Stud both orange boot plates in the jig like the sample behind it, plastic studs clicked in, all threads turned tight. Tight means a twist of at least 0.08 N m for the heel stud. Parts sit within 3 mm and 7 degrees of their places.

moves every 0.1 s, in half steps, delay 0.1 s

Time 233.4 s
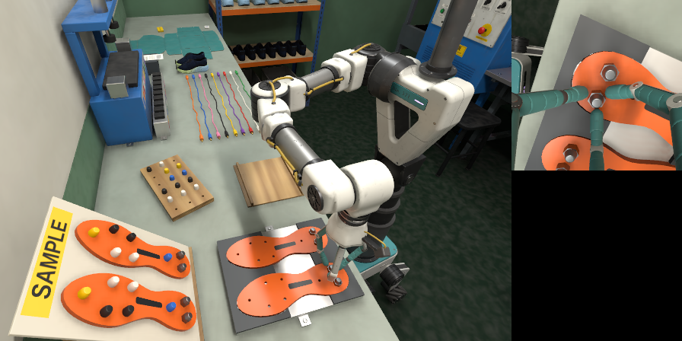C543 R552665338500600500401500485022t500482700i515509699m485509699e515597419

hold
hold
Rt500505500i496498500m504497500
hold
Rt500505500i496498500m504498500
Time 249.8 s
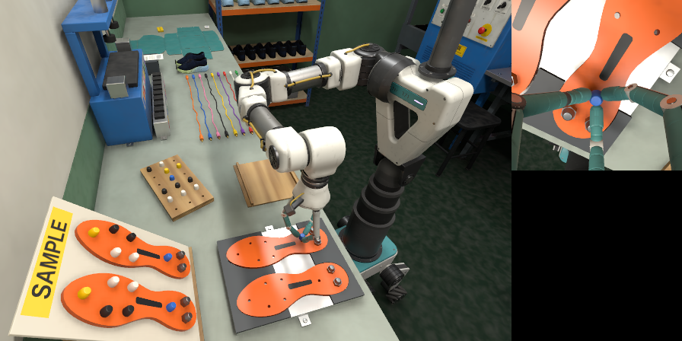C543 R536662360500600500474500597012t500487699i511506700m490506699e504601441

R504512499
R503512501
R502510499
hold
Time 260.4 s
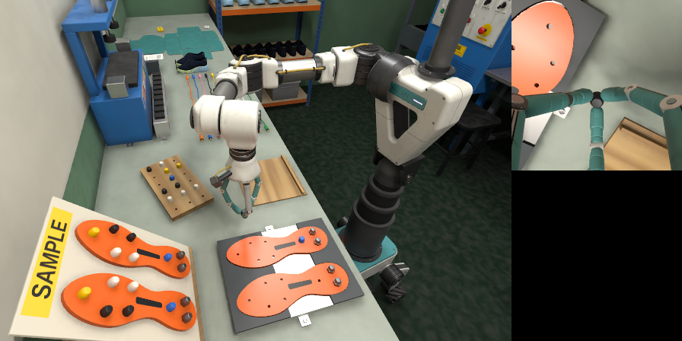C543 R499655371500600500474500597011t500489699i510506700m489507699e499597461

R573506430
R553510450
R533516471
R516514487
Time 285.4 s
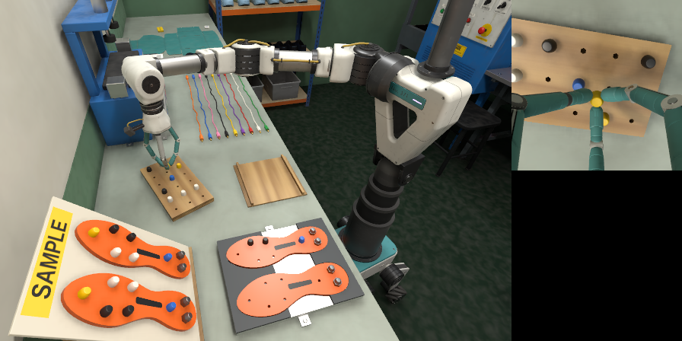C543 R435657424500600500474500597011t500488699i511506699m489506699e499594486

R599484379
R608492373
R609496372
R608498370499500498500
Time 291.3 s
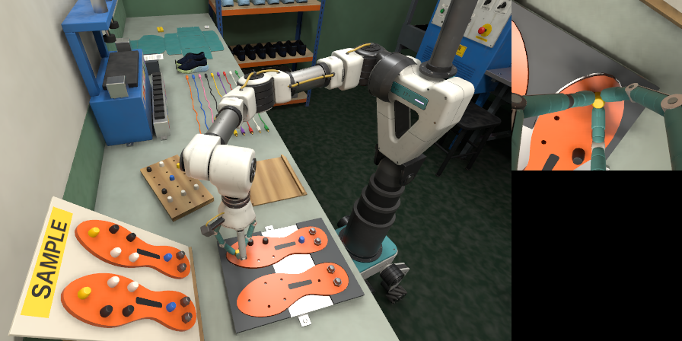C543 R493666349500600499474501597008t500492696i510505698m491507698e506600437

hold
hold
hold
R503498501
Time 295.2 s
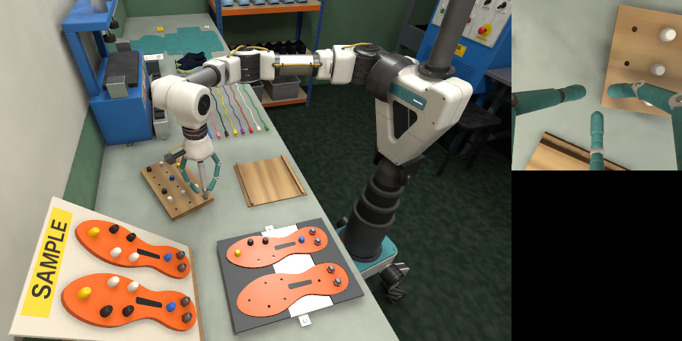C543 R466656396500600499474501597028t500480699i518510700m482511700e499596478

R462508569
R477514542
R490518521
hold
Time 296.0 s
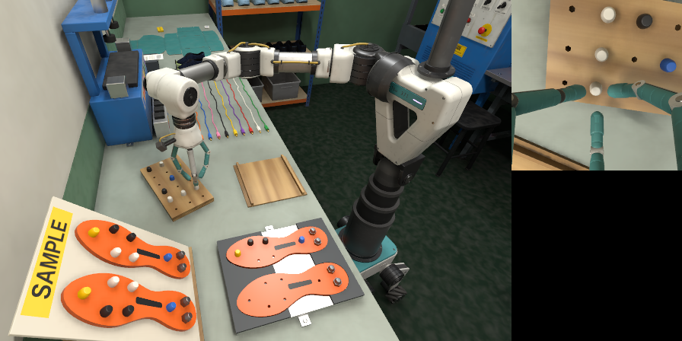C543 R458659410500600500474500597028t500480699i518510700m482511700e500597489

R502520496
R502528496
R502528496
R503524498
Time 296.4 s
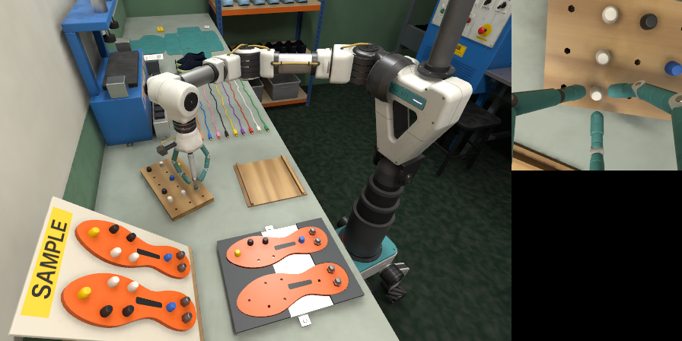C543 R458663410500600500474500597028t500480699i518510700m482511700e500599488

R503516501
R503508501
hold
hold
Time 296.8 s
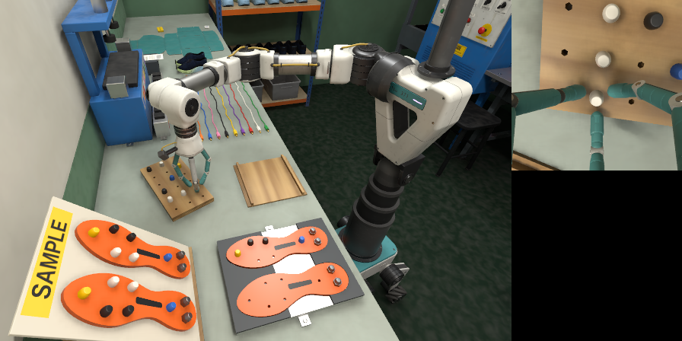C543 R458666410500600500474500597028t500480699i518510700m482511700e500600489

hold
Rt500502501i497498500m503498500
Rt500504501i495497500m505497500
Rt500505500i495497500m505497500
Rt500506500i495497500m505497500
Rt500506500i495497500m505497500
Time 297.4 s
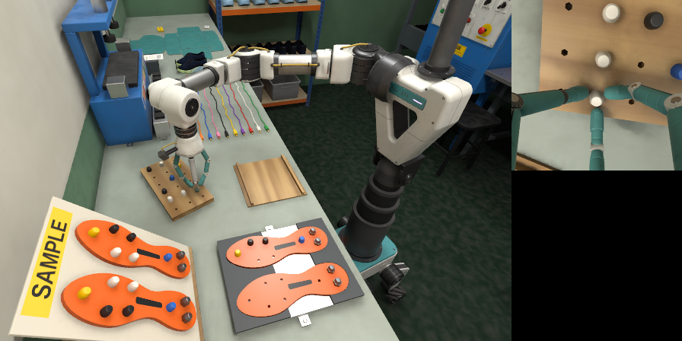C543 R458666410500600500474500597018t500484700i513508700m487508700e500601489

Rt500505500i495497500m505497500
Rt500503499i495497498m504497498
Rt500507496i490494495m510494495
Rt500509496i488494494m512493494
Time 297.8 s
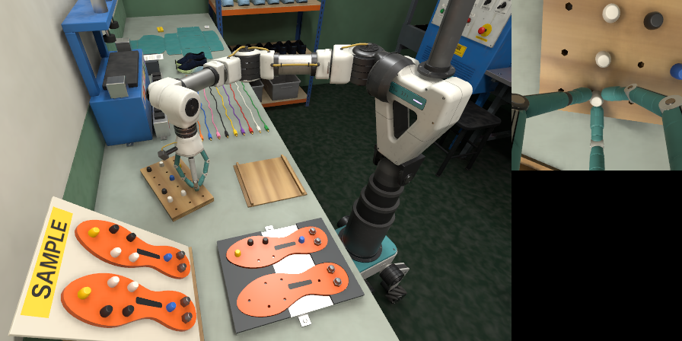C543 R458666410500600500474500597012t500487700i511506701m489507701e500601489

hold
Ri489494496m511494496
R503492498
R503482498
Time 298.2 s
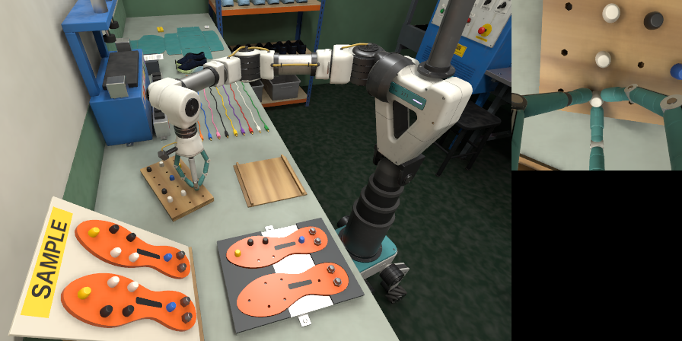C543 R458666410500600500474500597011t500488699i510506699m490506699e500601489

R505464497
R511450491
R527446468
R547452440
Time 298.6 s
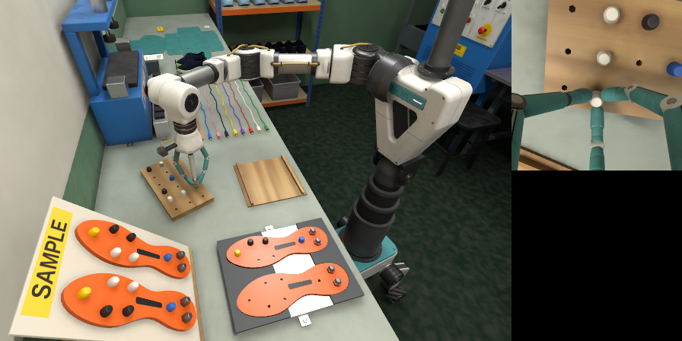C543 R459662410500600500474500597011t500488699i511506699m490506699e500599488

R569466408
R584478389
R594488377
R596494374
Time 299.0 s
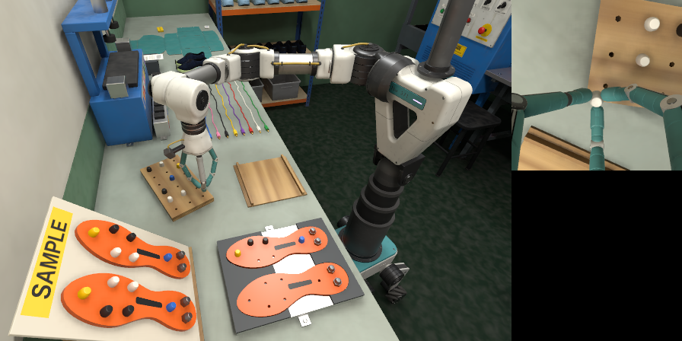C543 R468655397500600500474500597011t500488699i511506699m490506699e499596479

R598496372
R596498374
R596498374
R595498376
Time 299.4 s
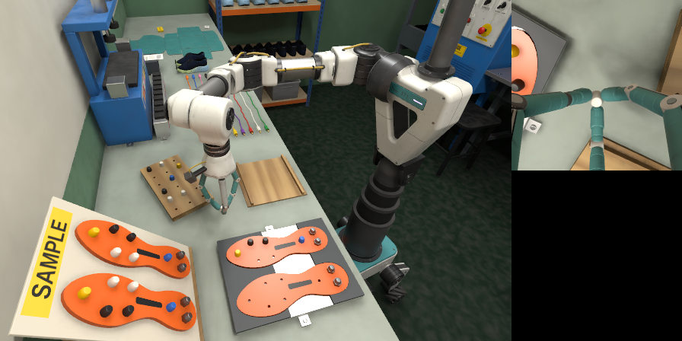C543 R484655375500600500474500597011t500488699i511506699m490506699e499596461

R589498385498500501500
R580500396
R566504415
R554508433
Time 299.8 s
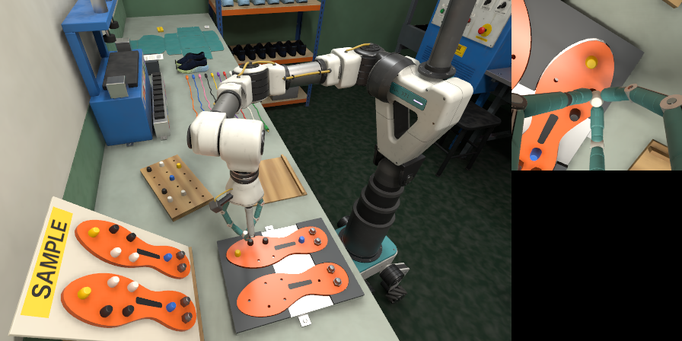C543 R500655354500600500474500597011t500488699i511506699m490506699e504595442

R534514458
R519516478
R509512492
hold
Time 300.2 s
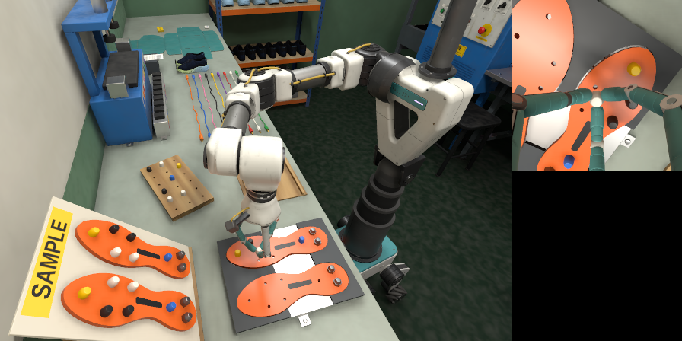C543 R507657345500600500474500597011t500488699i511506699m490506699e507596434

hold
hold
hold
R502500499t500507498i488495496m510493496
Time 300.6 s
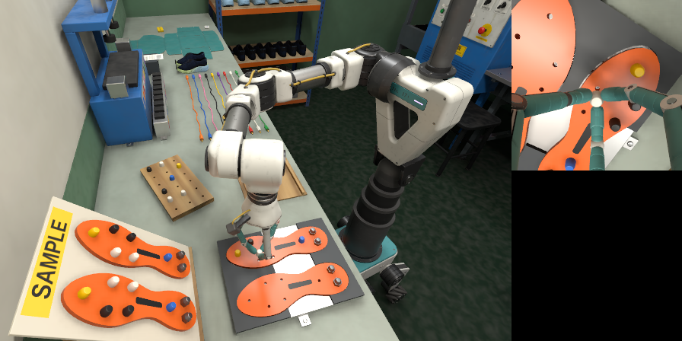C543 R507658345500600500474500597011t500488699i511506699m490506699e507597434

R502504499
R500508500
R501510502
R501510502
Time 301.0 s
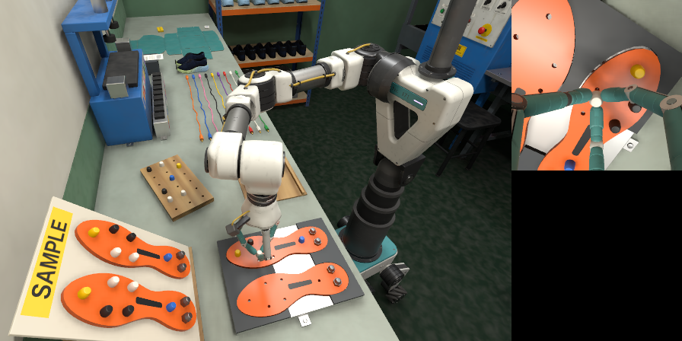C543 R507659345500600500474500597011t500488699i510506699m490506699e507597434

R503512501
R502512499
R502512499
R503512501
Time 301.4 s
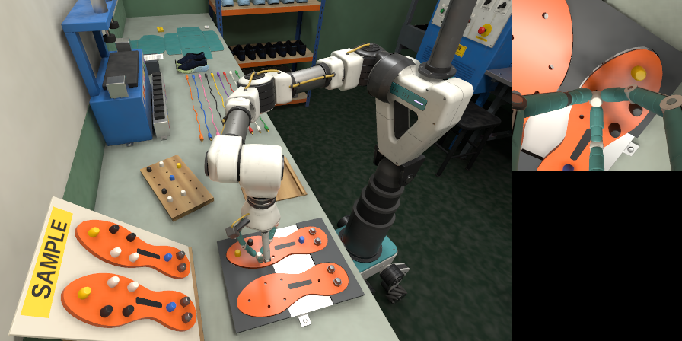C543 R506662345500600500474500597011t500487699i510506699m490506699e507598434

R504512499
R503512501
R502512499
R502510499i490494496m511494496
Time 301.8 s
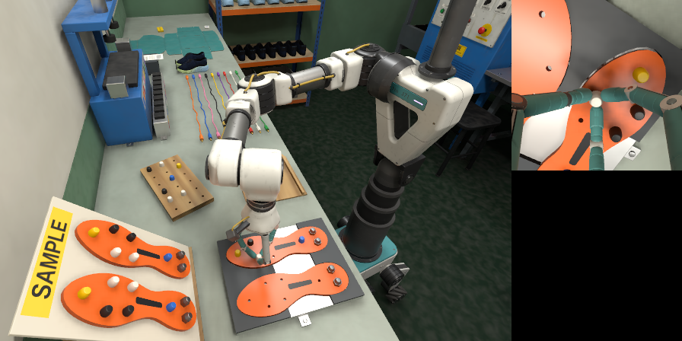C543 R507664345500600500474500597011t500487699i510506699m490506699e507600434

R502506499
hold
hold
R502502499t500517494i477487490m523487489
R502504499t500531486i461478477m540477477
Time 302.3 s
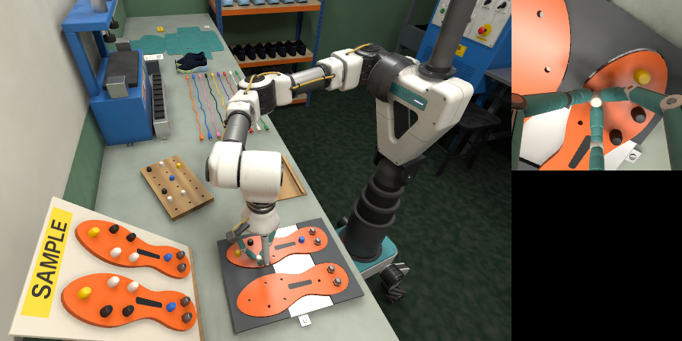C543 R507665345500600500474500597011t500488699i510506699m490506699e507600434

R502508499t500541479i450472466m550471465
R503510501m550471465
R503514501t500539480
R503520501t500538481i450472466
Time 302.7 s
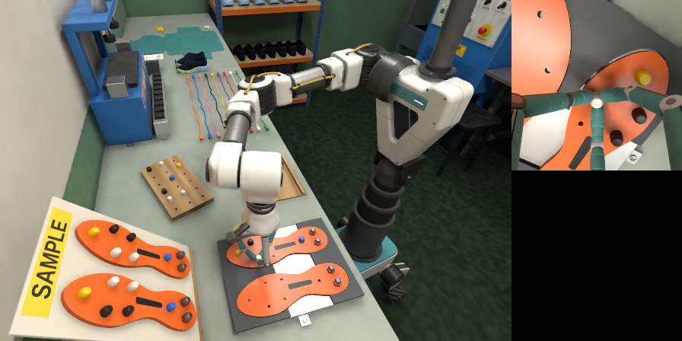C543 R507665345500600499474501597008t500490698i509505699m491507699e507600434

R503526501m549470466
R503530501
R501532502t500539480m549470467
R501534502
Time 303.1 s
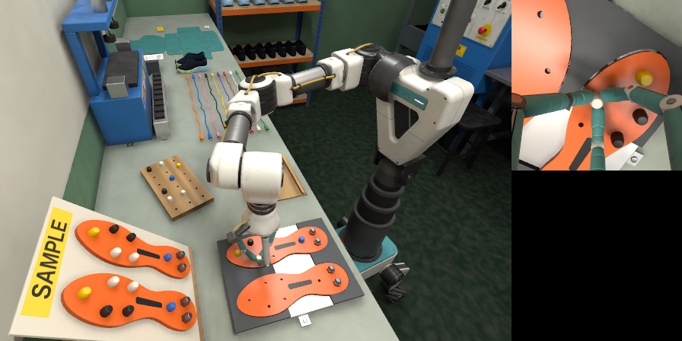C543 R507666345500600499474501597008t500490697i510505698m491507698e507601434

hold
R501532502
R501522502
R501512502
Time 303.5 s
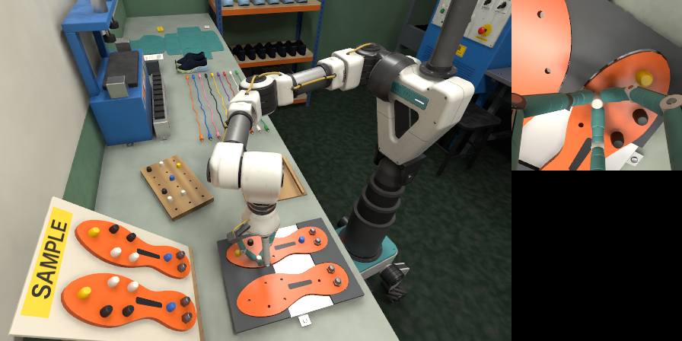C543 R507666345499600499474501597008t500490697i510505698m491507698e507601434

R501504502
R501498502
hold
hold
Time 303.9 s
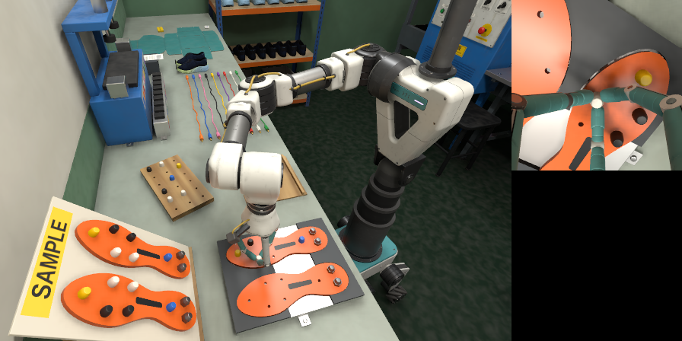C543 R507666345500600500474500597008t500490697i509505698m491507698e507601434

hold
R503498501
hold
hold
hold
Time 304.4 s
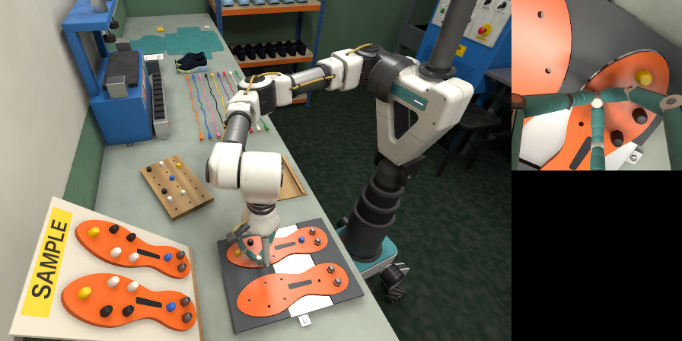C543 R507665345500600500474500597008t500490697i509505699m491507699e507600434

R503498501
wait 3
Rt500528488i463479479m537478479
Rt500508497i489493496m511493496
Rt500499500i501500500m499500500
Rt500499500i501501500m499501500
Rt500499500m499501500
Ri501501500m499501500
Rt500495500i505503500m495503500
Rt500493501i506504500m495502500
Rt500494501i504503500m496501500
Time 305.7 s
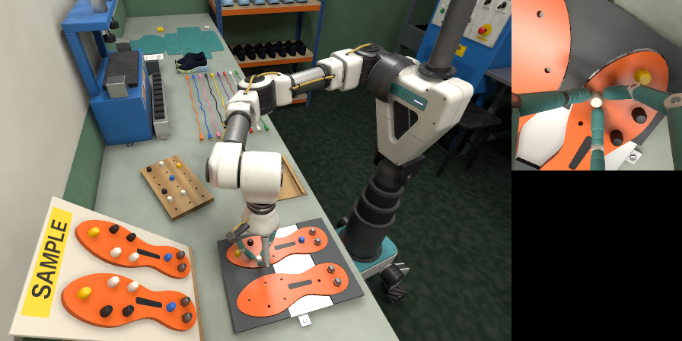C543 R507665345500600500474500597021t500483698i515508699m486510699e507600434

Rt500498501m498500500
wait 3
R502492499
R501482502
R498464504
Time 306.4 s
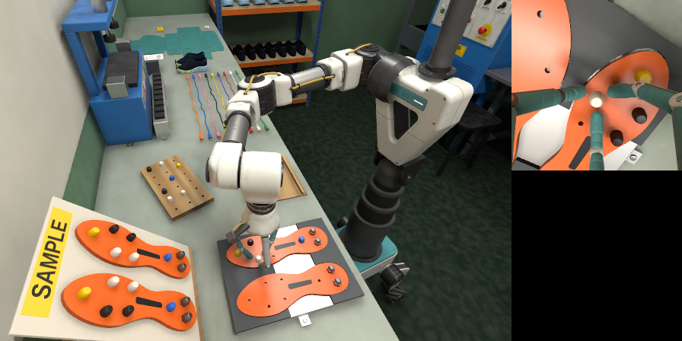C543 R507665345500600500474500597027t500480699i518510699m483510699e507600434

R488452515
R468450535
R445460561
R420472585
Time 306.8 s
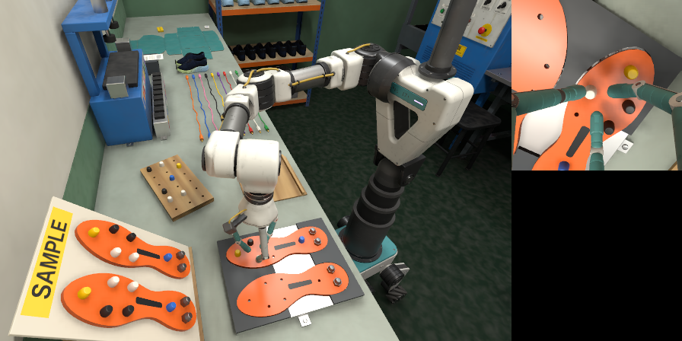C543 R504659347500600500474500597027t500480699i518510699m483510699e506597436

R403484600
R397492609
R394496611
R394498611
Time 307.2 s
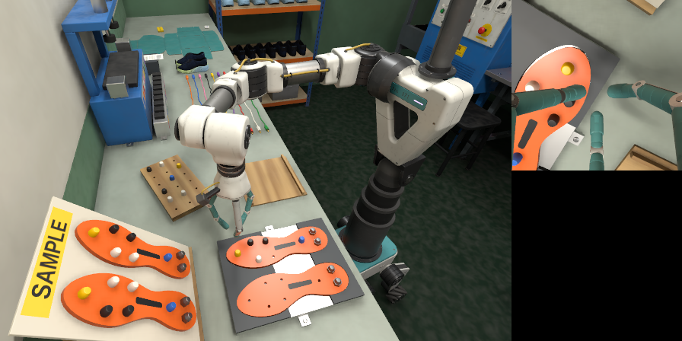C543 R489655363500600499474501597027t500480699i518510699m483510699e501595451

R394498611
R394498611
R396498608
R403500600
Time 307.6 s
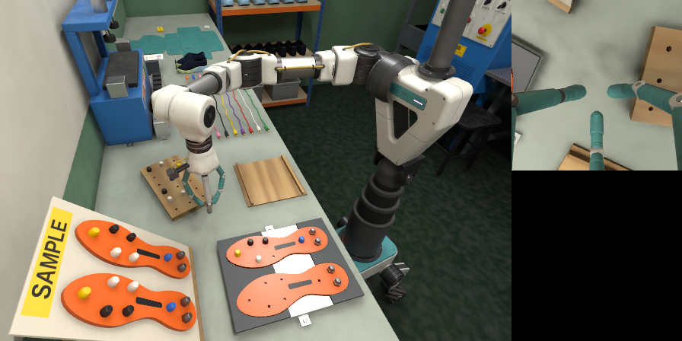C543 R470655383500600499474501597027t500480699i518510699m483510699e499595467

R415502588
R431506573
R447510557
R468514535
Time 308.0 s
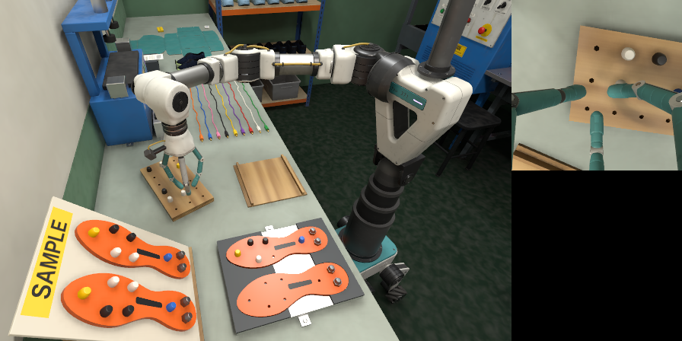C543 R454656399500600499474501597027t500480699i518510699m483510699e498595476

R485516517
R498512504
hold
hold
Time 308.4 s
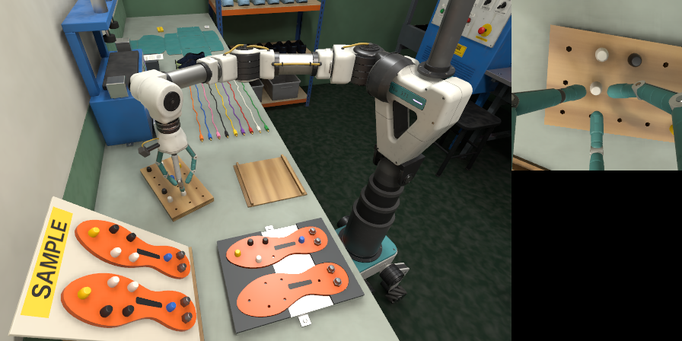C543 R449659404500600500474500597027t500480699i518510699m483510699e499596478

hold
R503508498
R503520498
R503530498
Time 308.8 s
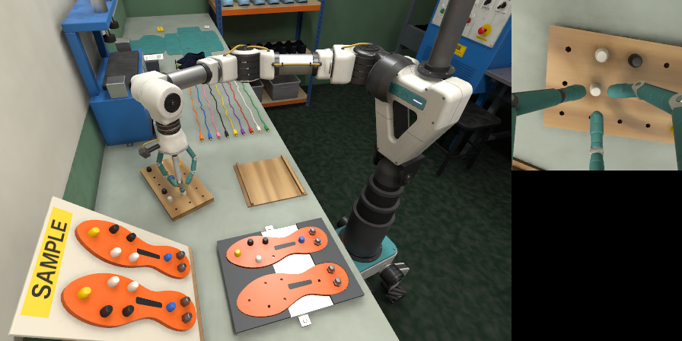C543 R449660404500600500474500597027t500480699i518510699m483510699e499596478

R503530498
R503524498
R503518498
hold
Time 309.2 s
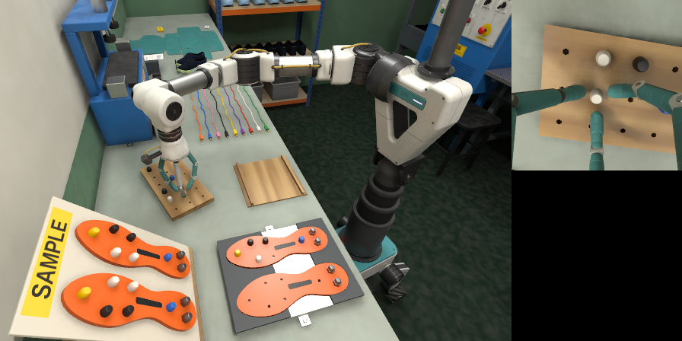C543 R449665403500600500474500597027t500480699i518510699m483510699e499598478

hold
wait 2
Rt500504500i496498500m504498500
hold
Rt500504500i496498500m504497500
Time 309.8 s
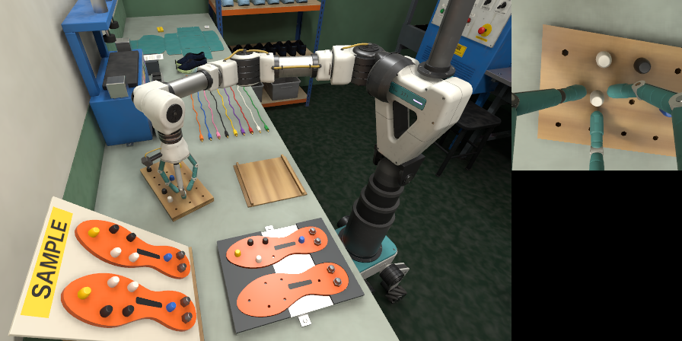C543 R449666403500600500474500597025t500481699i517510699m484510699e499599478

Rt500504500i496497500m504497500
Rt500504500i496497500m504498500
Rt500504500i496497500m504498500
Rt500501500i498499499m502499499
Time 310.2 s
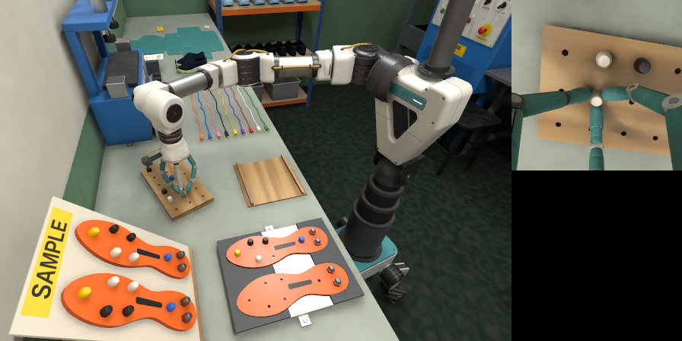C543 R449666403500600500474500597013t500487699i512506700m489506700e499599478

Rt500505498i492496497m507496497
Rt500508497i489494495m511494495
hold
hold
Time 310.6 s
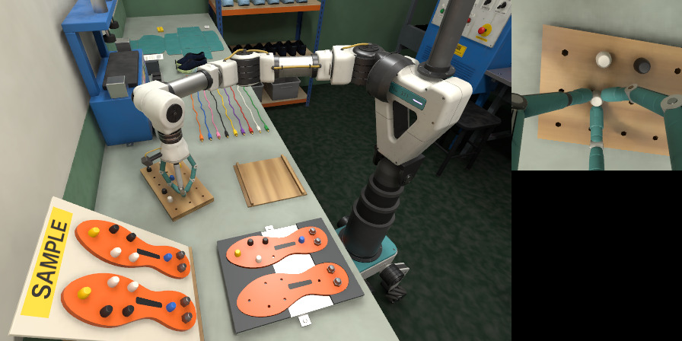C543 R449666403500600500474500597011t500488699i510506699m490506699e499599478

hold
R503496501
R503490501
R504476499
R505458497
R519448485
R541448468
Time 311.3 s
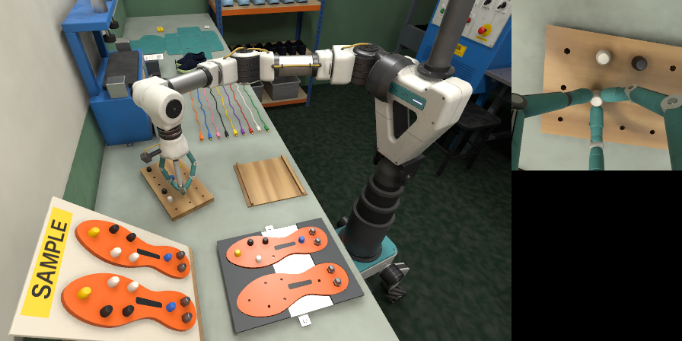C543 R449662403500600500474500597011t500488699i510506699m490506699e499598478

R569458445
R592470425503500501500
R607482412
R612490408
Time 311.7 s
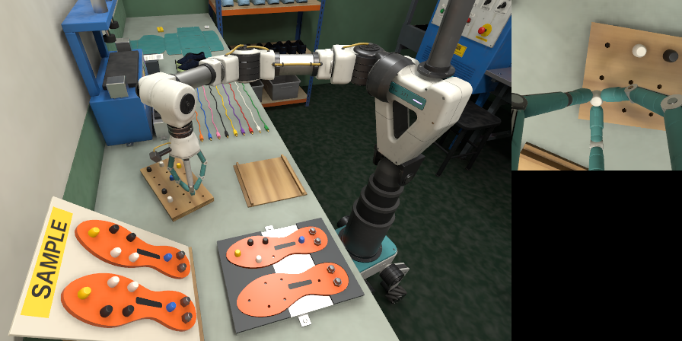C543 R461655394499600500474500597011t500488699i510506699m490506699e498595475

R614496407
R615498406
R615498406
R615498406499500498500
